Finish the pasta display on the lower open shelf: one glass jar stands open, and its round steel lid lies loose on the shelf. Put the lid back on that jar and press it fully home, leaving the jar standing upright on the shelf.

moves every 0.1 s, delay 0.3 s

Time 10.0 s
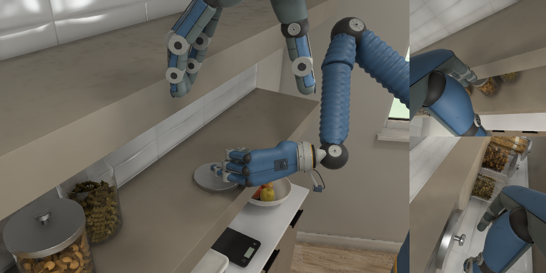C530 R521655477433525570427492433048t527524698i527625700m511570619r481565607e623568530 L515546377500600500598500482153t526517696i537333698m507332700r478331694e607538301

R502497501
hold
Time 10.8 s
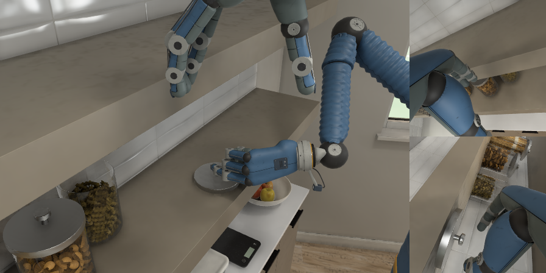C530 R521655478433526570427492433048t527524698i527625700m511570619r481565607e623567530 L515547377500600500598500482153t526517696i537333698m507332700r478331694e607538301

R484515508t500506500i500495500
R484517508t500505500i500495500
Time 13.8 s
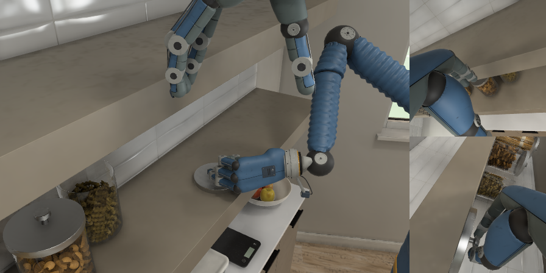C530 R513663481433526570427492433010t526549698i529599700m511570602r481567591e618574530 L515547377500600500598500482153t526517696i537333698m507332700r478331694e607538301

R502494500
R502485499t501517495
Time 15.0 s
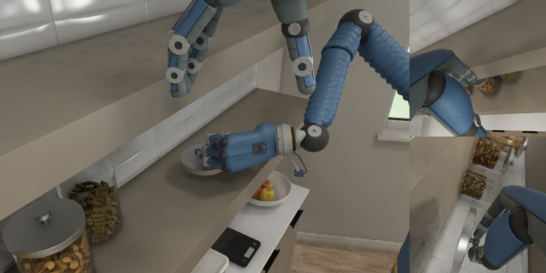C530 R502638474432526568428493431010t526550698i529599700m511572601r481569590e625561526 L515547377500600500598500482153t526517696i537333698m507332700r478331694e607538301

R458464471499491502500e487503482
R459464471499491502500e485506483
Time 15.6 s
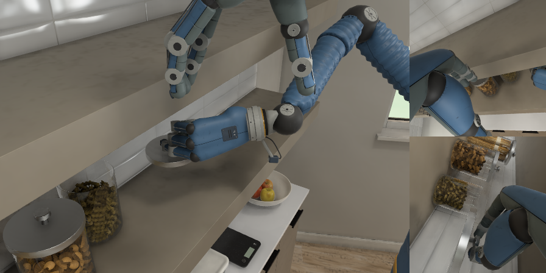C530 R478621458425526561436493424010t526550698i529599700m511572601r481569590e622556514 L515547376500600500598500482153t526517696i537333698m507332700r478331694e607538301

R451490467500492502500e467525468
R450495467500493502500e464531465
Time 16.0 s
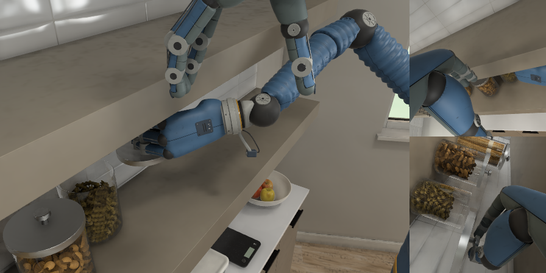C530 R460613447422527556441493420010t526550698i529599700m511572601r481569590e615557503 L515547376500600500598500482153t526517696i537333698m507332700r478331694e607538301

R455502470e471531442
R460503472e475531441
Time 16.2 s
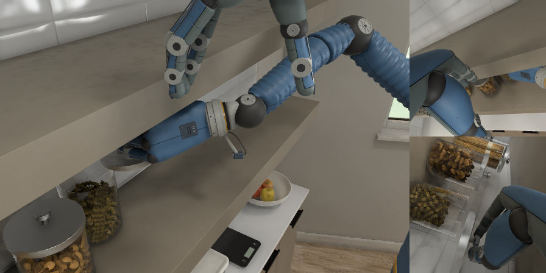C530 R451612441420527554443494418010t526550698i529599700m511572601r481569590e610560496 L515547376500600500598500482153t526517696i537333698m507332700r478331694e607538301

R469504477500497503500e478532449
R477504482
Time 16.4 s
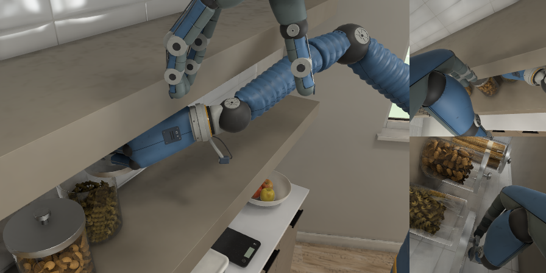C530 R441613436420528553444494418010t526550698i529599700m511572601r481569590e605563487 L515547376500600500598500482153t526517696i537333698m507332700r478331694e607538300

R486503489
hold
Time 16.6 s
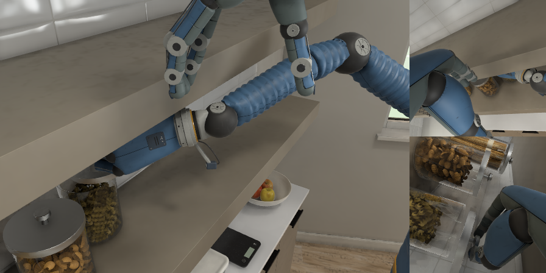C530 R434614431419528552444493417010t526550698i529599700m511572601r481569590e602566476 L515547376500600500598500482153t526517696i537333698m507332700r478331694e607538301

hold
hold
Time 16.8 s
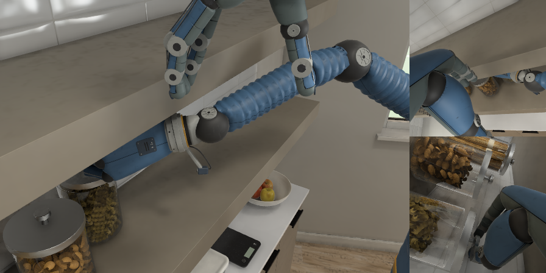C530 R429615428419527552445493417010t526550698i529599700m511572601r481569590e600569469 L515547376500600500598500482153t526517696i537333698m507332700r478331694e607538301

hold
hold
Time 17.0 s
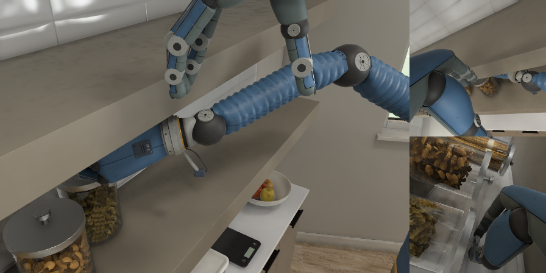C530 R428614427418526551445493417010t526550698i529599700m511572601r481569590e599571466 L515547376500600500598500482153t526517696i537333698m507332700r478331694e607538301

R502502505
R501503509499500501500
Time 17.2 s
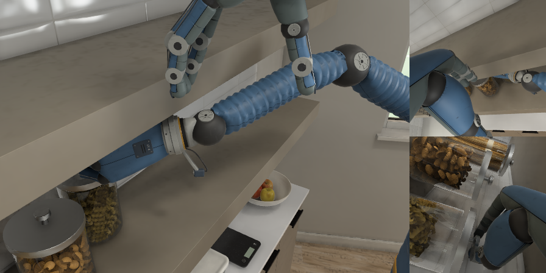C530 R428615427418526551446492416010t526550698i529599700m511572601r481569590e598572467 L515547377500600500598500482153t526517696i537333698m507332700r478331694e607538301

R501504510
R502504509
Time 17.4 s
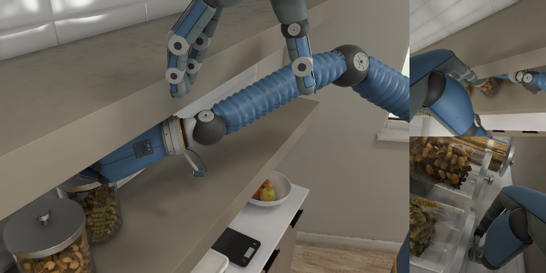C530 R428615427418526551446492416010t526550698i529599700m511572601r481569590e598572467 L515547377500600500598500482153t526517696i537333698m507332700r478331694e607538301

R503506506
R504508504
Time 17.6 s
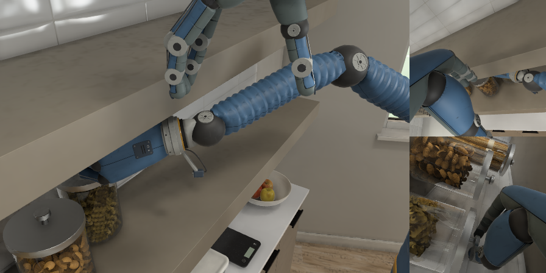C530 R427615428418526550446492416010t526550698i529599700m511572601r481569590e598572468 L515547376500600500598500482153t526517696i537333698m507332700r478331694e607538301

R504510502
R503511501
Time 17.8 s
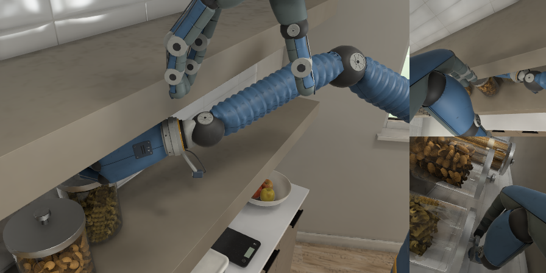C530 R427616429417526550446491416010t526550698i529599700m511572601r481569590e598573470 L515547376500600500598500482153t526517696i537333698m507332700r478331694e607538301

R503511501
R503510502
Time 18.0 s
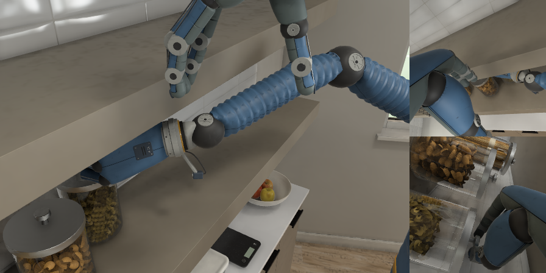C530 R427618429417526550446491416010t526550698i529599700m511572601r481569590e597574470 L515547377500600500598500482153t526517696i537333698m507332700r478331694e607538301

R503507503
R504507502
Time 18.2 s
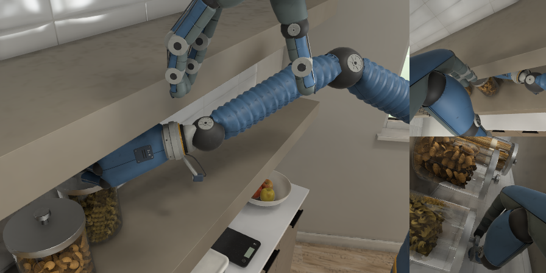C530 R427620429417526550446491416010t526550698i529599700m511572601r481569590e597575471 L515547376500600500598500482153t526517696i537333698m507332700r478331694e607538301

R503509502
R503511502
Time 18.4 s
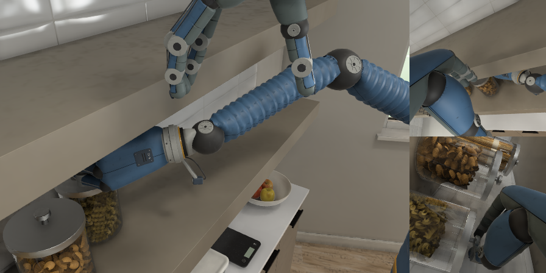C530 R427621429417525550446491416010t526550698i529599700m511572601r481569590e596576471 L515547376500600500598500482153t526517696i537333698m507332700r478331694e607538301

R503511502
R503511502500500498500
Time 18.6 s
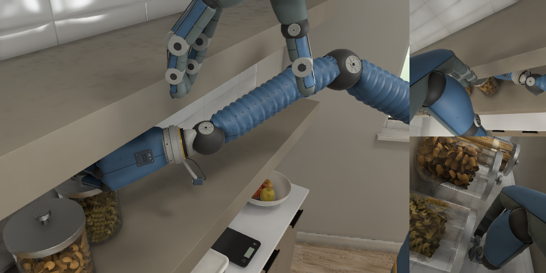C530 R427621429417525550446491416010t525550698i529599700m511572601r481569590e596576471 L515547376500600500598500482153t526517696i537333698m507332700r478331694e607538301

hold
hold
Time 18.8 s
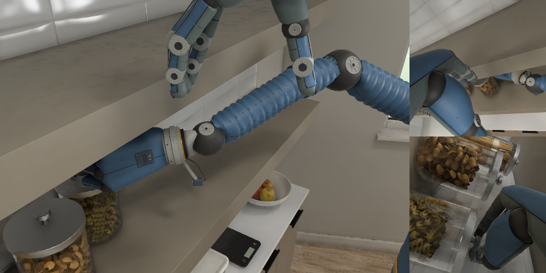C530 R427622429417525550446490416009t525550697i529600700m511572601r481569590e596576471 L515546376500600500598500482153t526517696i537333698m507332700r478331694e607538301

Rt505521494i503479494
Rt504516496i503484496
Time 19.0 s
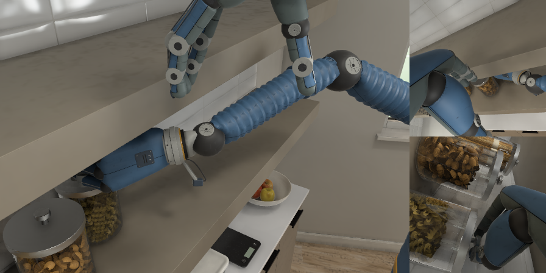C530 R427622429417525550446490416009t525550697i529600700m511572601r481569590e596577471 L515547376500600500598500482153t526517696i537333698m507332700r478331694e607538301

R503506501t501505499i501495499
R503503500t500499500i500501500
R503500500t500498500i500501500
R503497500t501497500i500502499
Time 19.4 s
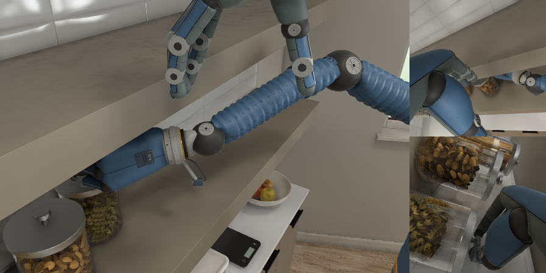C530 R427622429417525550446490416010t525551697i529600700m511572601r481569590e596577471 L515547376500600500598500482153t526517696i537333698m507332700r478331694e607538301

R504495500t502497500i500504500
R505494500t502488500i498512500m500499508r500497507e495510494
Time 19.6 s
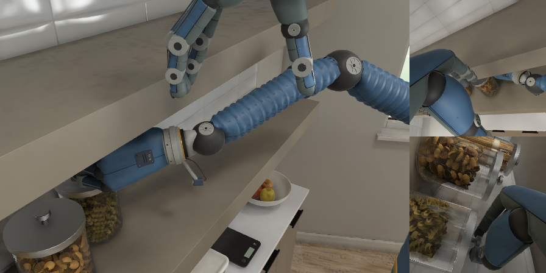C530 R427622429417525550446491416011t523550698i528601700m511572601r481569590e596576471 L515547377500600500598500482153t526517696i537333698m507332700r478331694e607538301

R510494500t503477500i498519500m500499507r500496510
R515494500m500500509r500497512
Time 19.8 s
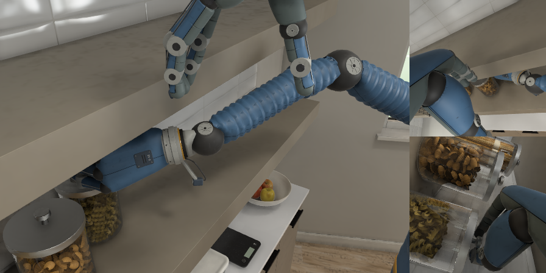C530 R427623429418526550446491416014t523547698i528602700m511572601r481569590e596576470 L515547377500600500598500482153t526517696i537333698m507332700r478331694e607538301

R523493499t501490500m499500510r500499509
R530492498t500499500i500503500m499500509r500500506
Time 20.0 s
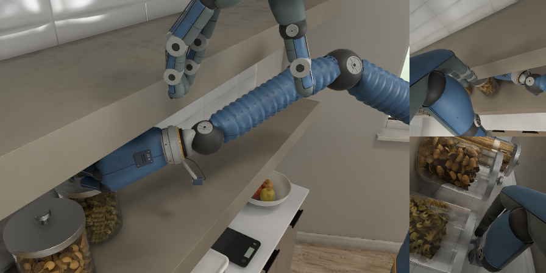C530 R427622428418526550446491416020t525543698i528607700m511571603r481568591e596575470 L515547376500600500598500482153t526517696i537333698m507332700r478331694e607538301

R540492500t500502500m500499507
R548492502m500500503r500500502e514479516
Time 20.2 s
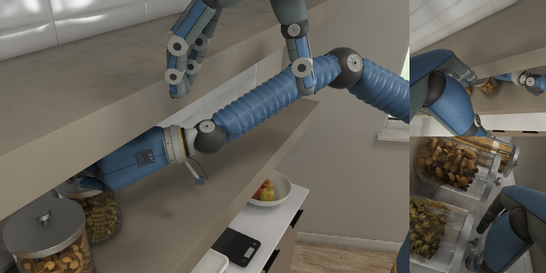C530 R429621428417526550446491416043t527527698i527620700m511571608r481565600e597574471 L515547376500600500598500482153t526517696i537333698m507332700r478331694e607538301

R555494507m500500502e517477521
R558497510e519477523
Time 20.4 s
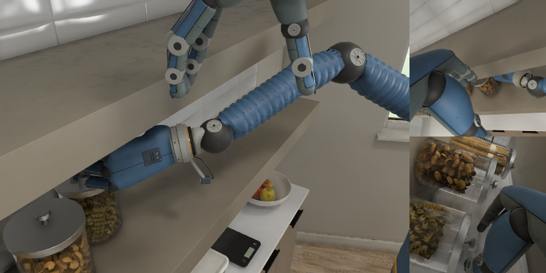C530 R433620427417526550447491416045t527525698i526622700m511570616r481565604e599571473 L515547376500600500598500482153t526517696i537333698m507332700r478331694e607538301

R559498513m500500501e520477521
R559499513e521478519
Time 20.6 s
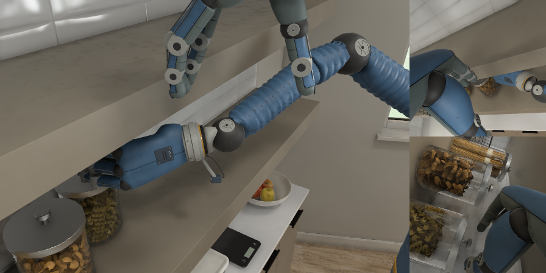C530 R441618426417525549447491416044t527526698i527623700m511570618r481565606e603565477 L515547376500600500598500482153t526517696i537333698m507332700r478331694e607538301

R559499513e522479517
R558499512e522480514
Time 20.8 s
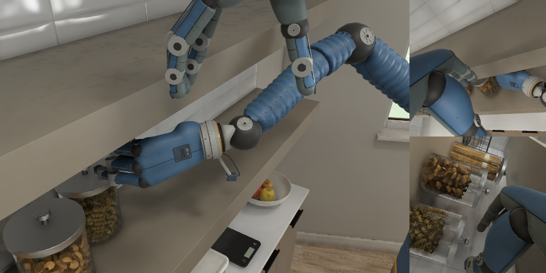C530 R450617427416525549448490415044t527526698i527623700m511570619r481565606e607560484 L515547376500600500598500482153t526517696i537333698m507332700r478331694e607538301

R555498512e521481512
R550498511e519484509
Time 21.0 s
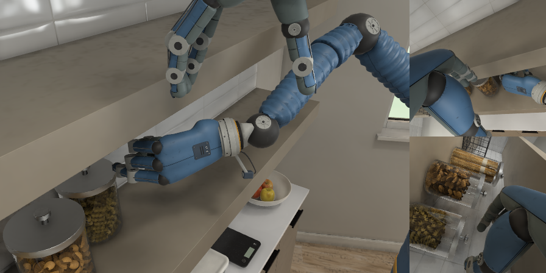C530 R461617428416525549448490415044t527526698i527623700m511570619r481565606e612556489 L515546377500600500598500482153t526517696i537333698m507332700r478331694e607538301

R541499510e515488506
R532499509e510491502
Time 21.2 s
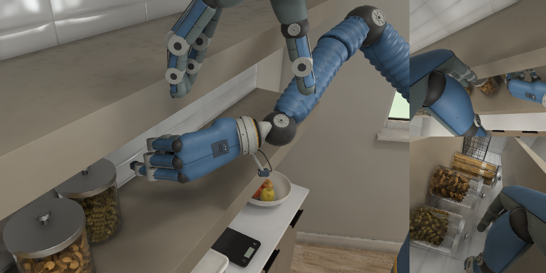C530 R471617430416525548448490415044t527526698i527623700m511570619r481565606e617552493 L515547377500600500598500482153t526517696i537333698m507332700r478331694e607538301

R520499506e504495498
hold
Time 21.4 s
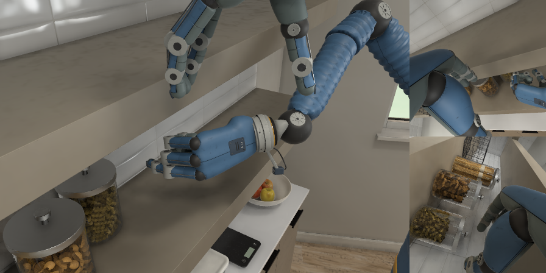C530 R480616431416525548448490415044t527526698i527623700m511570619r481565606e621548497 L515547376500600500598500482153t526517696i537333698m507332700r478331694e607538301

hold
hold
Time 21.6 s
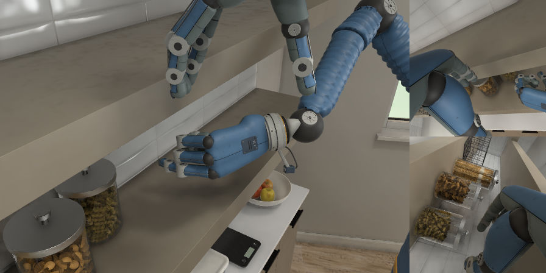C530 R486617432416525549448490415044t527526698i527623700m511570619r481565606e624546499 L515547376500600500598500482153t526517696i537333698m507332700r478331694e607538301

hold
hold
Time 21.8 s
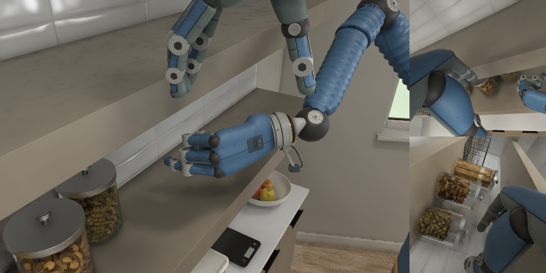C530 R488616432417526549447491416044t527526698i527623700m511570619r481565606e626545499 L515547376500600500598500482153t526517696i537333698m507332700r478331694e607538301

hold
R504498503
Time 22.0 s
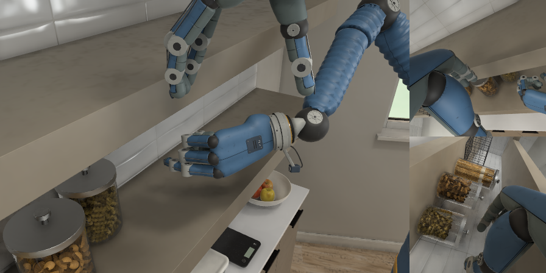C530 R488617433417526550446491416044t527526698i527623700m511570619r481565606e626545498 L515547376500600500598500482153t526517696i537333698m507332700r478331694e607538301

R504498504
hold
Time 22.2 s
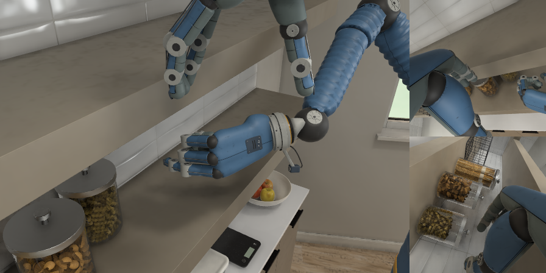C530 R488617432418526550446492416044t527526698i527623700m511570619r481565606e626545498 L515547376500600500598500482153t526517696i537333698m507332700r478331694e607538301

hold
hold
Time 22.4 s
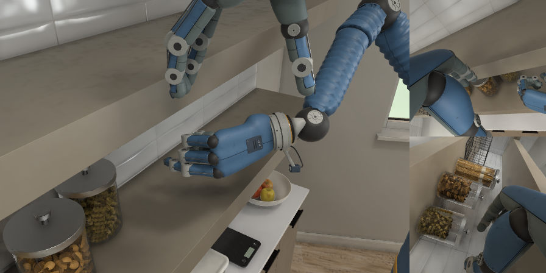C530 R488616433418526550446491416044t527526698i527623700m511570619r481565606e626544498 L515547376500600500598500482153t526517696i537333698m507332700r478331694e607538301

hold
R502498501
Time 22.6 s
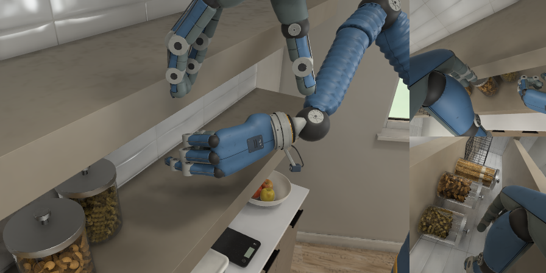C530 R489616433418526550446491416044t527526698i527623700m511570619r481565606e626544498 L515547376500600500598500482153t526517696i537333698m507332700r478331694e607538301

hold
hold
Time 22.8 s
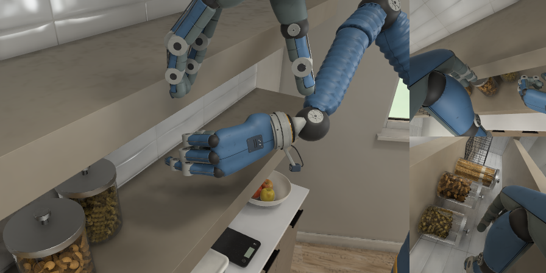C530 R489617433418526550446491416044t527526698i527623700m511570619r481565606e626544498 L515547376500600500598500482153t526517696i537333698m507332700r478331694e607538301

hold
hold
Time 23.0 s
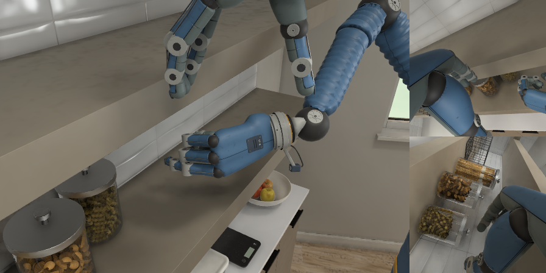C530 R489617433418526550446492416044t527526698i527623700m511570619r481565606e626544498 L515547376500600500598500482153t526517696i537333698m507332700r478331694e607538301

hold
hold
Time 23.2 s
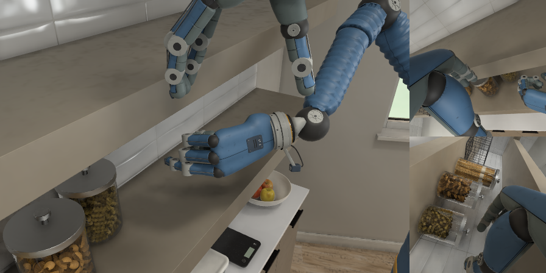C530 R489616433418526550446492416044t527526698i527623700m511570619r481565606e626544498 L515547376500600500598500482153t526517696i537333698m507332700r478331694e607538301

hold
hold
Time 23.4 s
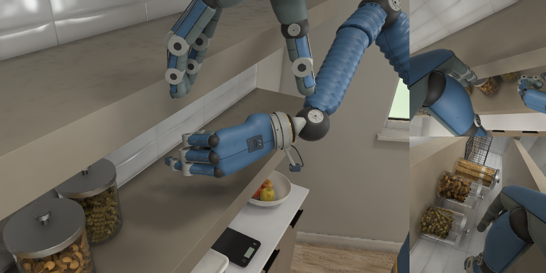C530 R489616433418526550446491416044t527526698i527623700m511570619r481565606e626544498 L515547376500600500598500482153t526517696i537333698m507332700r478331694e607538301

hold
hold
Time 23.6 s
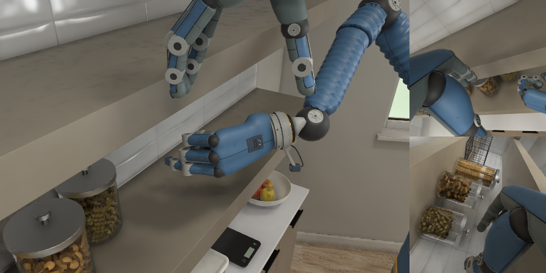C530 R489616433418526550446491416044t527526698i527623700m511570619r481565606e626544498 L515547376500600500598500482153t526517696i537333698m507332700r478331694e607538301

done
